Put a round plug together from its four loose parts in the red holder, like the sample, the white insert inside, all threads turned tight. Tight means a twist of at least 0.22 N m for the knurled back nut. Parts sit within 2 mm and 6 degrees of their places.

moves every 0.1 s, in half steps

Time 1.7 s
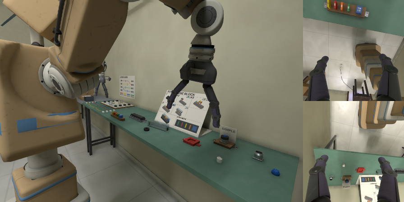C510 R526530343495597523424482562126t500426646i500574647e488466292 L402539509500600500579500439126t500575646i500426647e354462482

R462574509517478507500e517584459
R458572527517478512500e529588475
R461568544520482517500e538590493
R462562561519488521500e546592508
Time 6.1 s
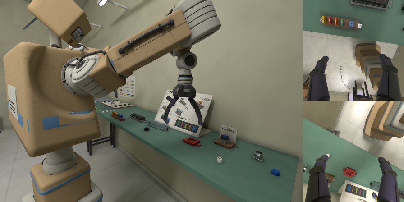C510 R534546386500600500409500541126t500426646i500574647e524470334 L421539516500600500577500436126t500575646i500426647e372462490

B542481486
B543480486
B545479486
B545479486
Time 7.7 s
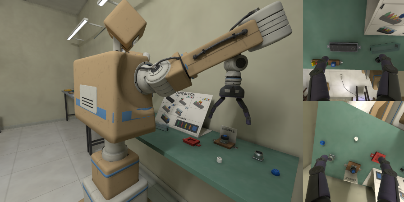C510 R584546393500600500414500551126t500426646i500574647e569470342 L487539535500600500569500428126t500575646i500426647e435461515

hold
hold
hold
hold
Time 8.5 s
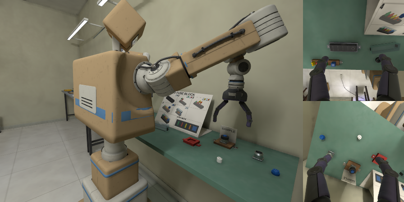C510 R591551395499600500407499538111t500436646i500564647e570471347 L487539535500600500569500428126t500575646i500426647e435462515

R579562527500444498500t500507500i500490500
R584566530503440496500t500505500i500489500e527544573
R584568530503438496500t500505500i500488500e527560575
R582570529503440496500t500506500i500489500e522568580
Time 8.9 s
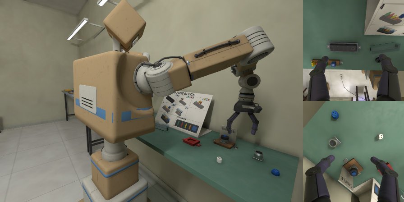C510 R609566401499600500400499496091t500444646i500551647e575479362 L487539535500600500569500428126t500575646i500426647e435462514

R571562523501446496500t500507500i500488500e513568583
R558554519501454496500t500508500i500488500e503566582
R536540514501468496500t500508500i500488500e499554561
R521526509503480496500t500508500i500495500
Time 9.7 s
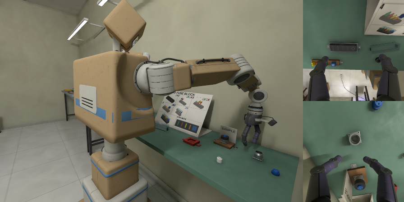C510 R623580406500600500409500459054t500462646i500532647e577494379 L487539535500600500569500428126t500575646i500426647e435462515

Rt500505500i500501500
R498500489i500500501
R503504478i500510502
R508510465
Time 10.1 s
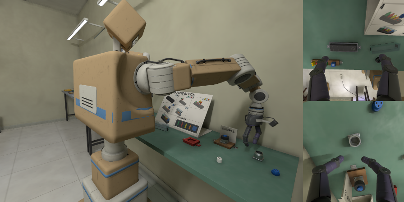C510 R624581404500600500409500459045t500467646i500529646e577494377 L487539535500600500569500428126t500575646i500426647e435462515

R511516457e506522489
R511522459e505532495
R507526467e502536500
R503522480e501526504
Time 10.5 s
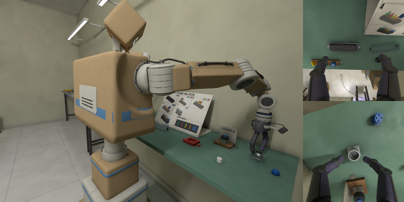C510 R627586396500600500409500459049t500467646i500532646e578499374 L487539535500600500569500428126t500575646i500426647e435462515

R499514492e499516508
Re499510508
R494498499500500498500
hold
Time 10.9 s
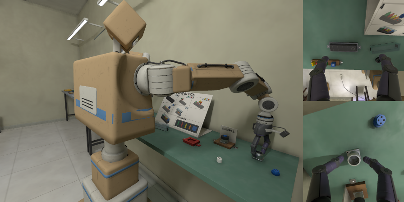C510 R628588395500600500409500459049t500467646i500532646e578501373 L487539535500600500569500428126t500575646i500426647e435462514

hold
hold
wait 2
R492496499
hold
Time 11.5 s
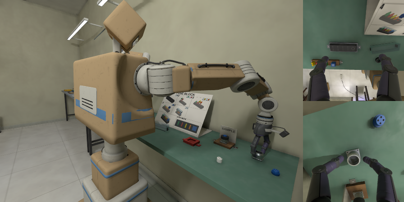C510 R627588395500600500409500459049t500467646i500532646e579501373 L487539535500600500569500428126t500575646i500426647e435462514

hold
hold
Rt500512500i500488500
hold
Rt500512500i500488500
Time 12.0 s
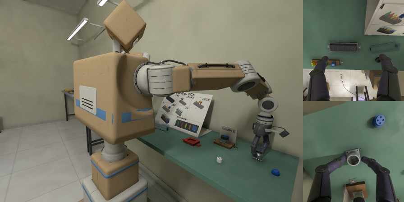C510 R627588395500600500409500459033t500476646i500525647e579500373 L487539535500600500569500428126t500575646i500426647e435462514

Rt500503499i500496499
Rt500506498i500491497
Rt500510496i500485494
R489490502500494500500t500511496i500484494
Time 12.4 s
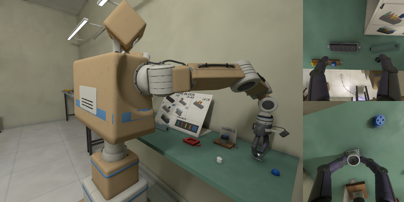C510 R627588395500600500409500459027t500478646i500522646e579500373 L487539535500600500569500428126t500575646i500426647e435462514

R478476509500484500500t500512496i500484495e501492496
R454466521500468500500e502476476
R427464537500452500500e499464469
R409468548500442500500
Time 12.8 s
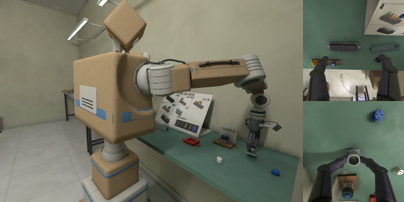C510 R619583400501600501420501440026t500479646i500522646e579495366 L487539535500600500569500428126t500575646i500426647e435462514

R405478550498442500500
R413484549500446502500
R424490545500452502500
R431492538500458502500
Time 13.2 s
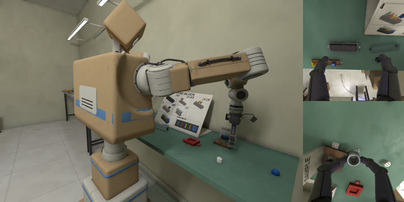C510 R601580410501600500450500413026t500479646i500522646e578491365 L487539535500600500569500428126t500575646i500426647e435462514

R434492536500460502500
R427494539500456502500
R416496545500448502500
R404498554500440502500e490490551
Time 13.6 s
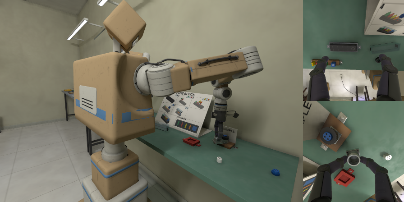C510 R586579419501600500482500402026t500479646i500522646e577489370 L487539535500600500569500428126t500575646i500426647e435462514

R396500558500434500500e484486564
R398500557500436500500
R413504549500446502500
R431506538500458502500
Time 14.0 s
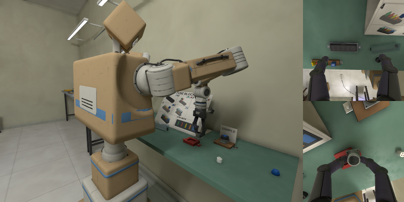C510 R565580431501600499527499404026t500479646i500522646e573487383 L487539535500600500569500428126t500575646i500426647e435462514

R456508523502472502500
R476506512502484502500
hold
R496498497500498500500
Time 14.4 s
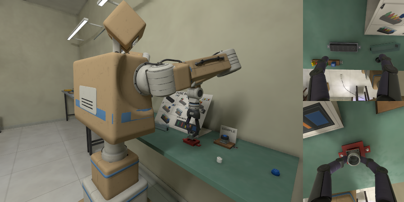C510 R559582435500600500540500408026t500479646i500522646e572487388 L487539535500600500569500428126t500575646i500426647e435462514

hold
hold
hold
hold
R502498498
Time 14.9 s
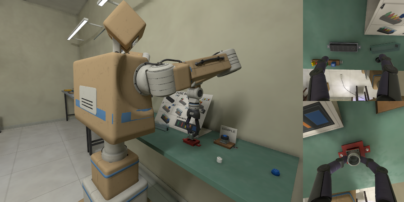C510 R559582434500600500541500409026t500479646i500522646e572487388 L487539535500600500569500428126t500575646i500426647e435462514

R504498499
hold
hold
R495502495
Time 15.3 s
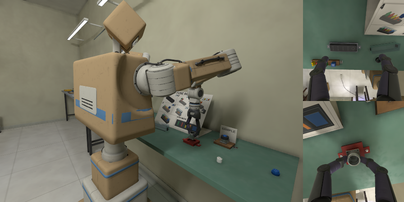C510 R560582434500600500541500409026t500479646i500522646e572488388 L487539535500600500569500428126t500575646i500426647e435462514

R493508495500498500500
R495510495
R498510498
R498508498
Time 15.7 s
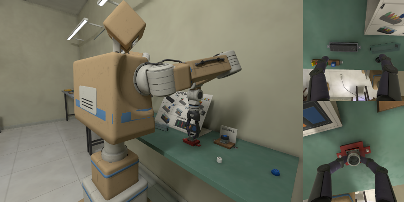C510 R559585434500600500541500409026t500479646i500522646e572489388 L487539535500600500569500428126t500575646i500426647e435462514

R498506498
R498506500
R498506500
R498506498
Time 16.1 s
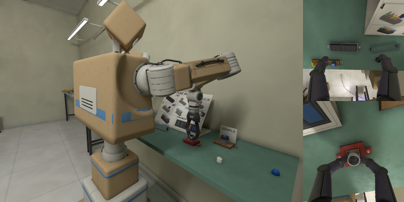C510 R559586434500600500541500409026t500479646i500522646e572490389 L487539535500600500569500428126t500575646i500426647e435462514

R498504498
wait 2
Rt500508498i500487496
Rt500503499i500496499
Rt500499500i500501500
Rt500497500i500503500
Rt500495500i500505500
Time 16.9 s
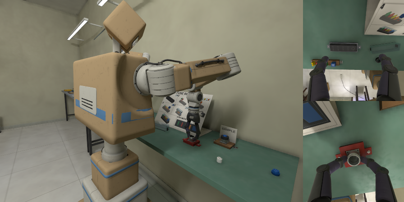C510 R559587434500600500541500409031t500476646i500524646e572491389 L487539535500600500569500428126t500575646i500426647e435462514

Rt500491500i500508500
Rt500494500i500506500
Ri500503500
hold
hold
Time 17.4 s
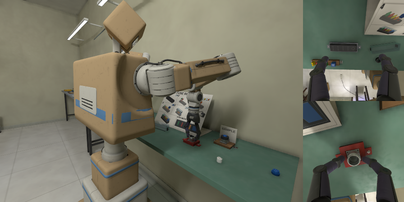C510 R559587434500600500541500409044t500470646i500530647e572491389 L487539535500600500569500428126t500575646i500426647e435462514

R500486498500512500500t500502500i500497500
R501472494500526500500t500506499i500492498
R505458483500542500500t500502500i500497500
R509450467500556500500t500506499i500492499
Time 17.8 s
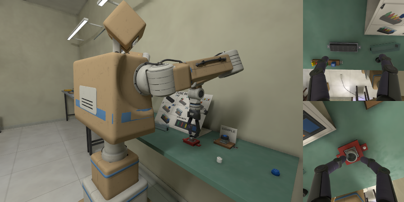C510 R560581432500600500519500402036t500473646i500525646e573489386 L487539535500600500569500428126t500575646i500426647e435462514

R516456452500564500500t500499501i500502501
R522464441500568500500e509474441
R525476433500570500500e506474438
R525486431500570500500t500499500e509490433
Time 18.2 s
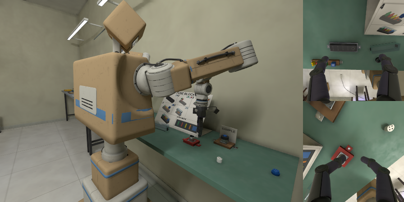C510 R565575419500600501470501405037t500473646i500527646e575483373 L487539535500600500569500428126t500575646i500426647e435462514

R525496431500570500500e508504435
R525500429498572502500
R525506429498570502500
R525508431500568500500
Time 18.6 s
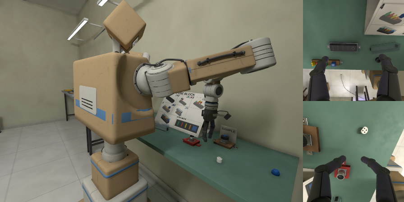C510 R571576404500600500426500433038t500473646i500527646e577486357 L487539535500600500569500428126t500575646i500426647e435462514

R525512431500570500500
R522514435498568500500
R522518441498562500500
R515516454500550498500
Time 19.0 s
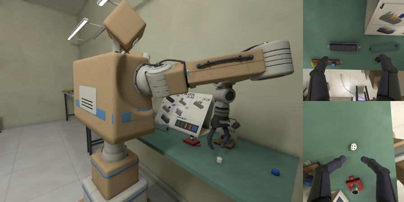C510 R576579392500600501404500470038t500473646i500527646e576491342 L487539535500600500569500428126t500575646i500426647e435462514

R509514469500536498500
R503510482498522500500
R501504492498510500500
hold
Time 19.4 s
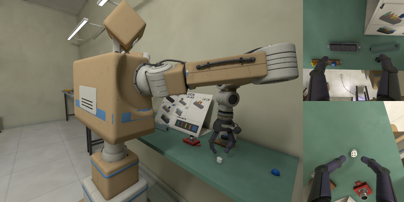C510 R578582388500600500401500489038t500473646i500527646e576494338 L487539535500600500569500428126t500575646i500426647e436462514

hold
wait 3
R495496503
hold
hold
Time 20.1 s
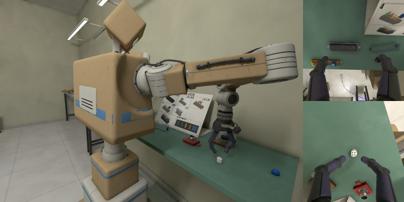C510 R578582388500600500401500489038t500473646i500527646e576494338 L487539535500600500569500428126t500575646i500426647e436462514

hold
R496518499500496500500e503500507
R496536499500494500500
R498538500500494500500
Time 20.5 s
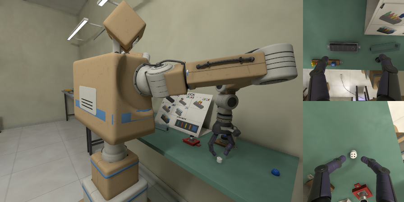C510 R577586388500600500401500487038t500473646i500527646e576494340 L487539535500600500569500428126t500575646i500426647e436462514

R498530500500494500500
R498514500
hold
hold
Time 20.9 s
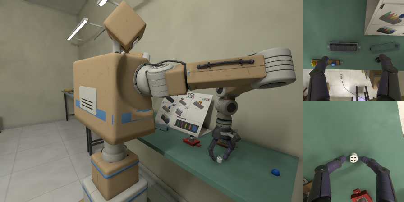C510 R578590388500600500401500484038t500473646i500527646e577496341 L487539535500600500569500428126t500575646i500426647e436462514

Rt500506500i500494500
Rt500512500i500488500
Rt500512500i500488500
Rt500503499i500496499
